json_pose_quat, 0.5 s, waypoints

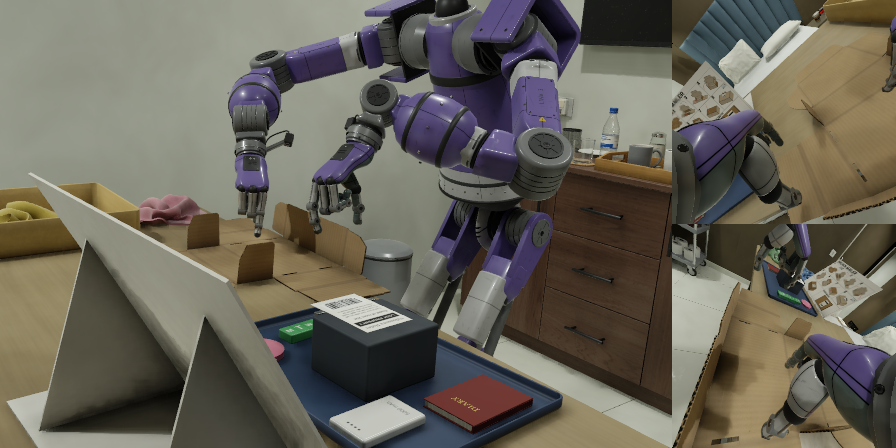R 493 -70 55, 0 0 -100, 46 89 0, 59, tips 15 -5 124, 15 95 127, 6 43 74, -10 40 66. L 468 174 113, -7 11 -99, -100 -7 6, 47, tips 13 -4 123, 15 -89 124, 6 -43 74, -10 -40 66. Base. Camera 1157 1148 417, -56 -79 -25, -82 57 4
{"right": {"position": [0.493, -0.070, 0.055], "rotation": [0.002, 0.238, 0.971, 0.000], "gripper": 0.059, "thumb": [0.015, -0.005, 0.124], "index": [0.015, 0.095, 0.127], "middle": [0.006, 0.043, 0.074], "ring": [-0.010, 0.040, 0.066]}, "left": {"position": [0.468, 0.174, 0.113], "rotation": [0.017, -0.729, 0.682, 0.064], "gripper": 0.047, "thumb": [0.013, -0.004, 0.123], "index": [0.015, -0.089, 0.124], "middle": [0.006, -0.043, 0.074], "ring": [-0.010, -0.040, 0.066]}, "base": [0.000, 0.000, 0.000]}

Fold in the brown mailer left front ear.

{"right": {"position": [0.493, -0.071, 0.054], "rotation": [0.000, 0.234, 0.972, -0.001], "gripper": 0.060, "thumb": [0.015, -0.006, 0.124], "index": [0.015, 0.099, 0.125], "ring": [-0.010, 0.040, 0.065]}, "left": {"position": [0.413, 0.175, 0.106], "rotation": [0.014, -0.591, 0.806, 0.025], "thumb": [0.014, -0.004, 0.123], "index": [0.015, -0.089, 0.125]}}
